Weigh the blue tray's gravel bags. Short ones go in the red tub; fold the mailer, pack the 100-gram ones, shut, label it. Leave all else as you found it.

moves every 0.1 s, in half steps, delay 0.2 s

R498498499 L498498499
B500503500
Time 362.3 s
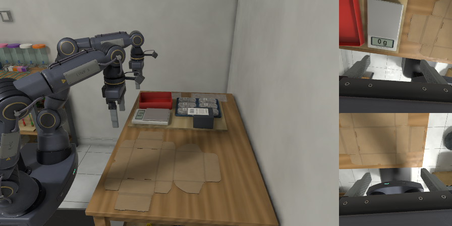C529 R456615445500600500499500400110e396574398 L461626552500600500499500400110e385575535

B501509499
R497500500 B502518498
B503528498
B504537498
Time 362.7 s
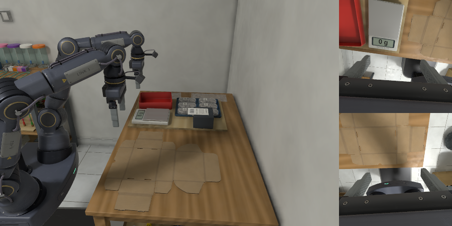C529 R456615447500600500499500400110e396574399 L462626554500600500499500400110e385575537

B504544497
B505551496
B506558495
B507563495
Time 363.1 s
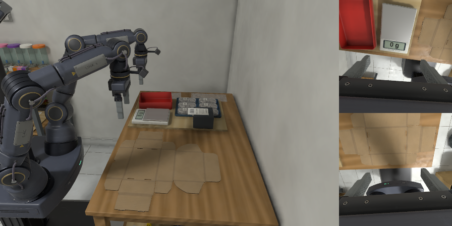C529 R458615463500600500498500400110e397574413 L465626570500600500498500400110e388575551

B507566495
B507568494
B507569494
B507569495
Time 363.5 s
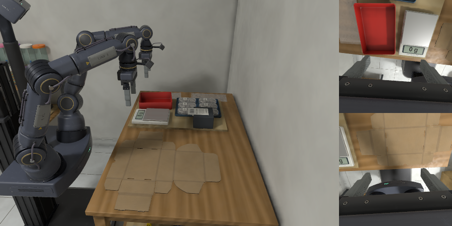C529 R461615489500600500496500400110e400574439 L470626596500600500496500400110e392575577

B506567495
B506565495
B506560495
B506557495
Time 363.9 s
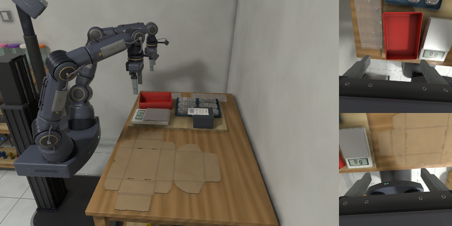C529 R465615517500600500495500400110e403574468 L475626624500600500495500400110e398575606

B505550496
B505543497
B504534497
B503526498
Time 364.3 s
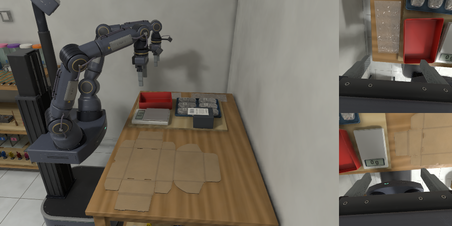C529 R469615539500600500493500400110e406574492 L480626646500600500493500400110e403575630

B501517499
B500508499
hold
hold
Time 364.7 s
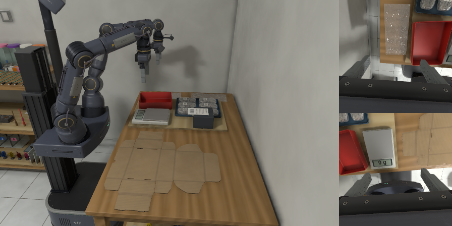C529 R470615548500600500493500400110e407574503 L482626655500600500493500400110e405575641

hold
hold
hold
hold
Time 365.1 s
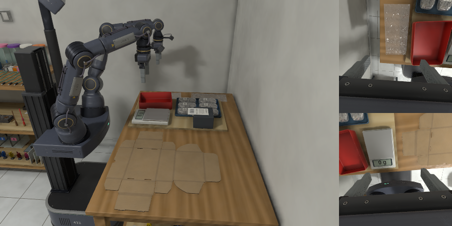C529 R470615547500600500493500400110e407574504 L482626654500600500493500400110e405575642

R490514494504486495497 L519520463500500494494
R482528490506472490500 L541542429499500489489
R479532487508466488494 L550550413499500486500
R479532487508466488494 L550550416500500484483
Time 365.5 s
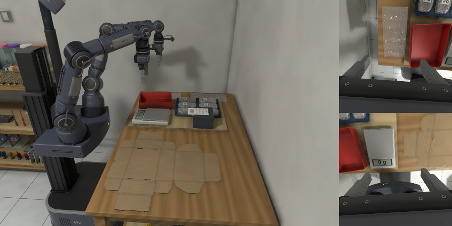C529 R469618547502600502500502400110e406574502 L485629649502600499493500400110e406575641

R479532487508466488500 L550550416500500484500
R480532490508466488497 L550550416499500486494
R480532490508466488500 L550550416498500485500
R480532490508466488497 L551550417498500485495
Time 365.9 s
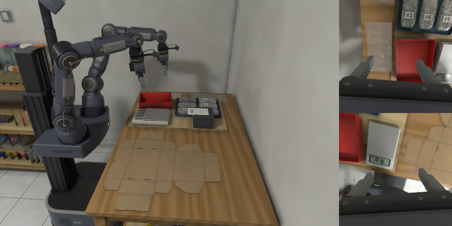C529 R465625545509599509525506403098e397572494 L496640631513599500493501400087e410575638

R478532489508466488500 L549548418499500486500
R477532490508466488497 L550550416499500486494
R477532490511466488500 L550550416499500483500
R478532491509466489497 L550550419499500483495
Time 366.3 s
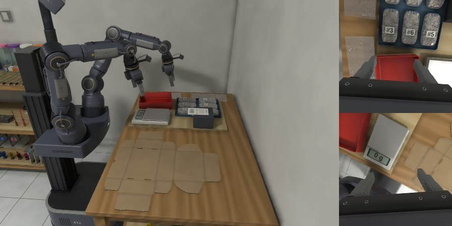C529 R461632543515597517550508414092e389571489 L508652614523597499493500400076e418578633

R480532490508466488500 L550548419499500486500
R480532490508466488497 L551550417499500486494
R477532490508466488500 L549548420498500485500
R477532490508466488497 L545544425498500485500
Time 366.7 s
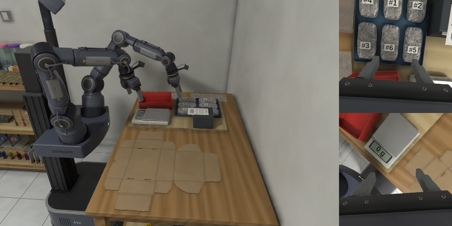C529 R457640541518594528571508430086e381571485 L519663595533594498493500400065e428582624

R477532490508464488500 L528528453
R477530490508466488497 L509508484
R475532492506466487500
R477530493506468487500
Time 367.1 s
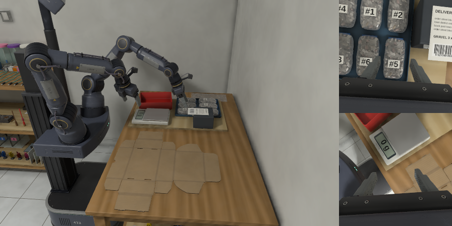C529 R452647538517591538587504450080e375571484 L527671583540592497493500400065e436588615

R486518495505480494500
R494504498501492498500
R499498502
hold
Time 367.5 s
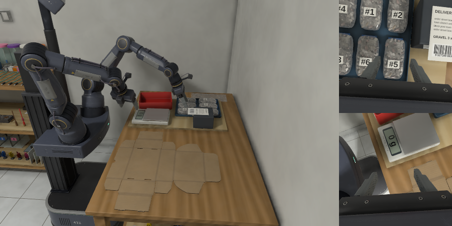C529 R449652537515588545594500467080e372571484 L527671583540591497493500400065e436588614

hold
hold
L499496502
R496498502 L496496502
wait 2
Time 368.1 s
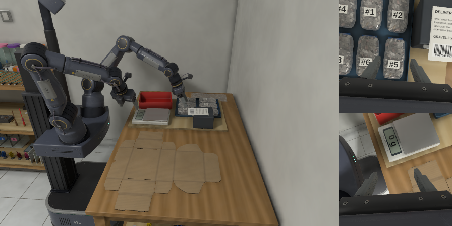C529 R449652537515588544595500467080e372571484 L527671583540591497493500400065e436588615

R498500499
hold
L500512503
L502536504
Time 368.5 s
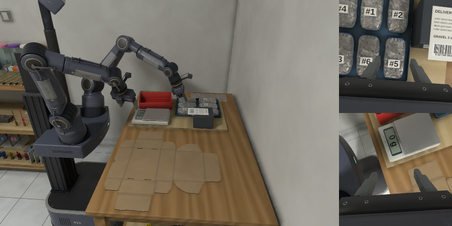C529 R448652537515588544595500467080e372571484 L526670583540591497493500400065e436588615

L503554503
L502560501
L499546502
L497522503
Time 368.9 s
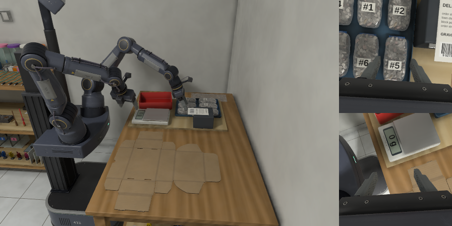C529 R448652537515588544594500467080e372571484 L527677583540592497493500400065e438590614

L499508502501500498484
hold
hold
hold
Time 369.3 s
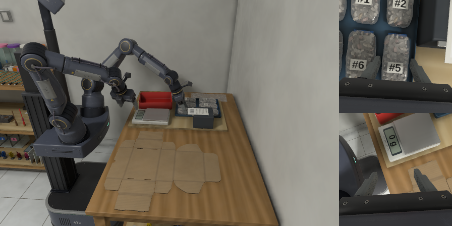C529 R448652537515588544594500467080e372570484 L527683583541591497493499400065e440592613

hold
L498506506
L498506506502500501500
hold
hold
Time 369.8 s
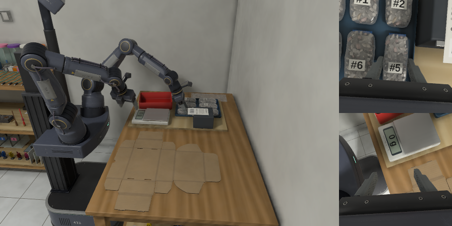C529 R448652537515588544594500467080e372571484 L527683583541591496493499400052e440592613

hold
L496472505
L495436503
L483414493
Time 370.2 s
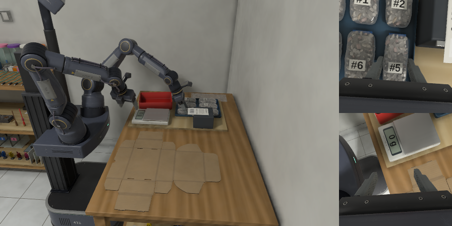C529 R448652537515588544594500467080e372571484 L527682583541591496493499400052e440592613

L462424485
L436452476
L416482468
L406494465
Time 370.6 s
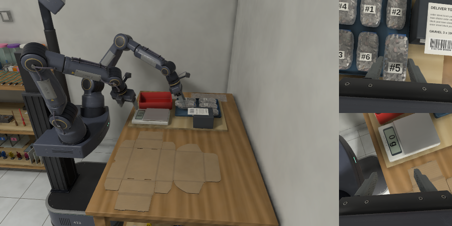C529 R448652537515588544595500467080e372571484 L522667581541591497493500400052e433585615

L401496464
L403500465
L407502466
L412508467
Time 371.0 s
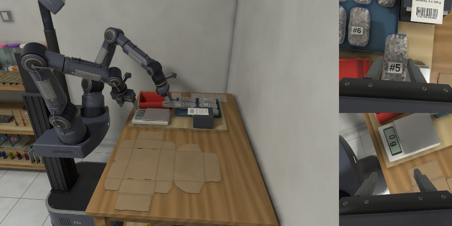C529 R448652537515588544595500467080e372571484 L501666574541591497493500400052e421577614

L420520470
L449538482
L477548493500500500514
L491534498
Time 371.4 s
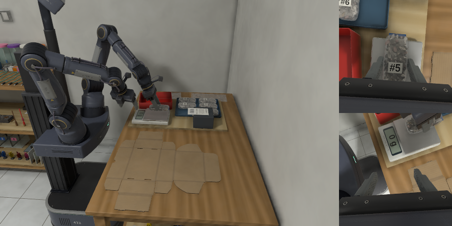C529 R448652537515588544595500467080e372571484 L484669567541591497493500400052e412572612

L496510499
hold
L499500502
hold
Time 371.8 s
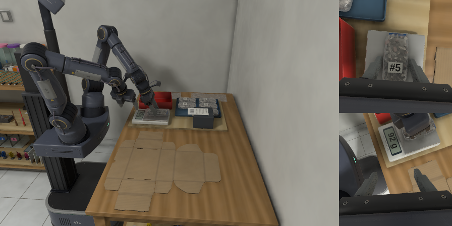C529 R448652537515588544594500467080e372571484 L482675566541591497493500400066e413573609

hold
hold
hold
hold
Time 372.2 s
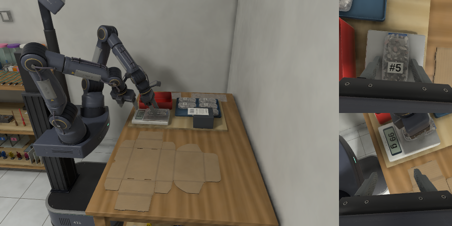C529 R448652537515588544594500467080e372571484 L482675566541591497493500400066e413573609

hold
hold
hold
L497498500500500500482
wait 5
L505484504
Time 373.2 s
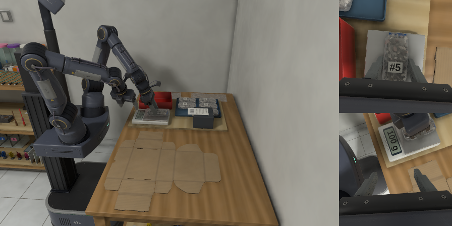C529 R448652537515588544594500467080e372571484 L482675566541591497493500400053e413573609

L515452508
L538440515
L567460527
L590486537
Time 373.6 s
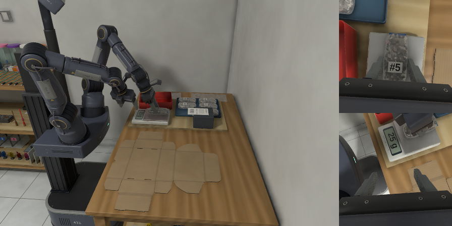C529 R448652537515588544594500467080e372571484 L484671567541591497493500400052e412572611

L597496538500500500500e559530509
L597496538
L596498539
L593502537
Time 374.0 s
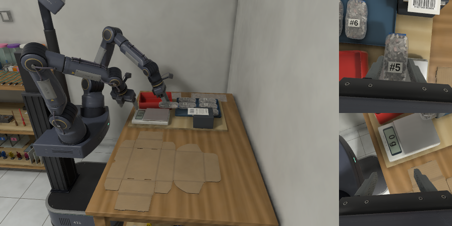C529 R449652537515588544594500467080e372571484 L501666574540592497493500400052e420576614

L587510534
L567524527
L535546515
L510560506
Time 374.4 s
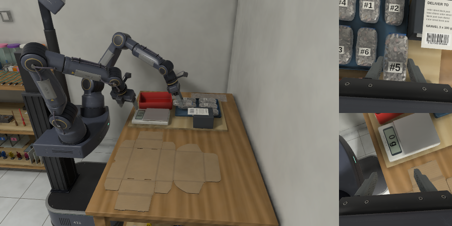C529 R448652537515588544594500467080e372571484 L522667581540592497493500400052e432585615

L500562500
L497552500500500500511
L497526500
hold
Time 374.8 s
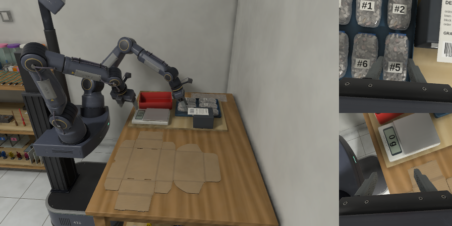C529 R448652537515588544594500467080e372571484 L527679583541591497493500400052e439590614

hold
hold
hold
hold
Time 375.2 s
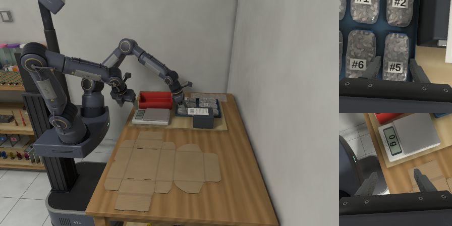C529 R448652537515588544594500467080e372571484 L527683583540591497493500400063e440592613

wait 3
L498498499
hold
hold
L498462499
L499428504
L500422530
L501448559500500500503
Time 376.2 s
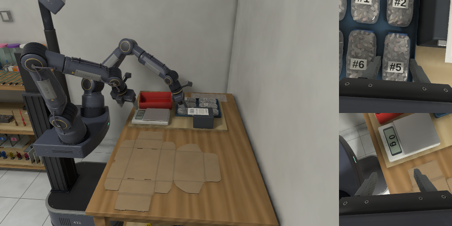C529 R449652537515588544594500467080e372571484 L527681583540592497493500400063e439591613

L505480585
L504506589
L504512559
L500502521
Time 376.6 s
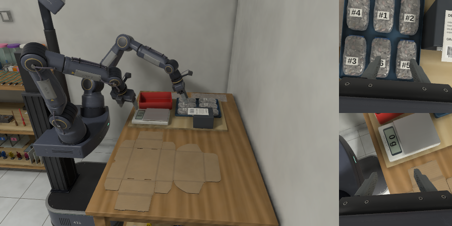C529 R448652537515588544594500467080e372571484 L528669594541591497493500400063e435587621

hold
hold
hold
hold
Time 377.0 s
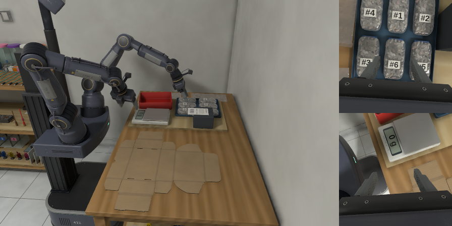C529 R448652537515588544594500467080e372571484 L528671602541591497493500400066e435587625

L499524502
L499548504
L499560504
L499554502
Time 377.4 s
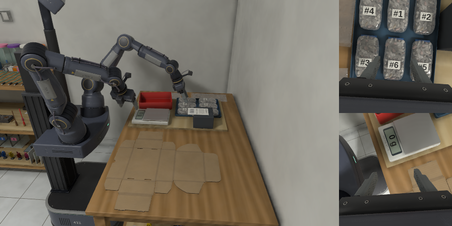C529 R448652537515588544594500467080e372571484 L528674602540591497493500400066e435588624

L499532502
L499510502
hold
L498498499500500500482
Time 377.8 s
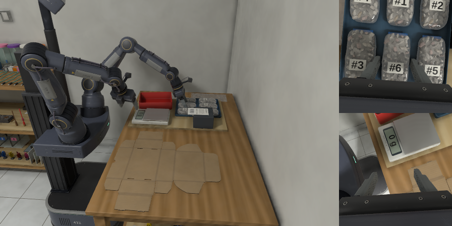C529 R448652537515588544594500467080e372571484 L528684602541591497493500400066e439591624

hold
hold
hold
hold
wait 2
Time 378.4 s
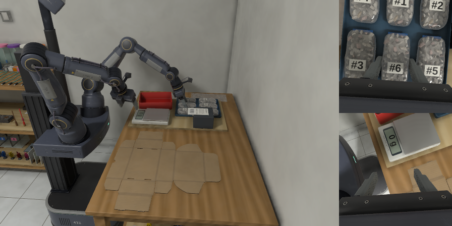C529 R448652537515588544594500467080e372571484 L528684602540591497493500400056e439591624

hold
L497462500
L496428499
L485416490
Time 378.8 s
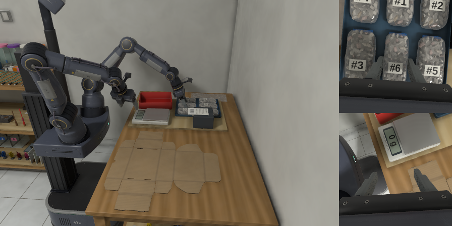C529 R448652537515588544594500467080e372571484 L528683602540592497493500400051e439591624

L469426478
L447454461
L429480445
L420496437
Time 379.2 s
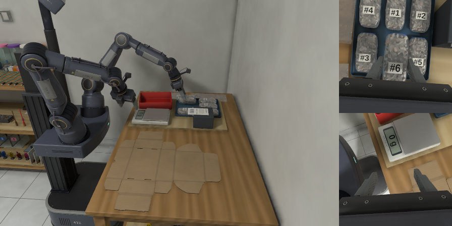C529 R448652537515588544595500467080e372571484 L524667599541591497493500400051e432585624

L421498438
L420498440
L417498437e462478488
L420500440
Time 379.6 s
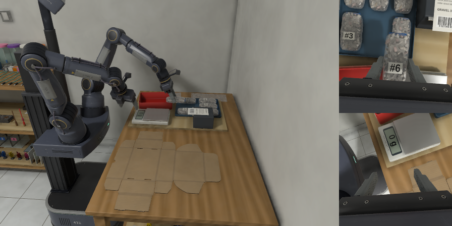C529 R448652537515588544595500467080e372571484 L507666586541591497493500400051e422578620

L420500440
L427508444
L436520452
L455540466
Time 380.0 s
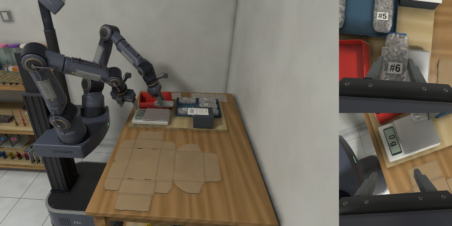C529 R448652537515588544595500467080e372571484 L490666572541591497493500400051e414573617

L479548484500500500515
L493532496
L497510500
hold
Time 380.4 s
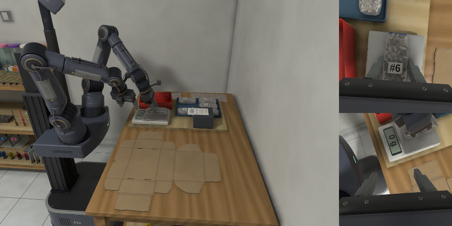C529 R448652537515588544594500467080e372571484 L482675567540591498493501400051e413573611

hold
hold
hold
hold
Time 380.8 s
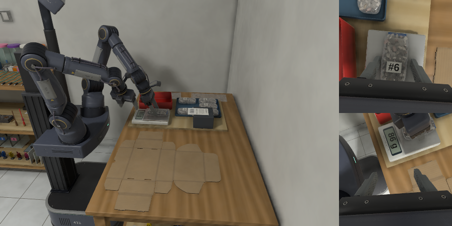C529 R448652537515588544594500467080e372571484 L482675566541591498493501400066e414573610

L499500502
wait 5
L499498502
hold
hold
L497498500500500500482
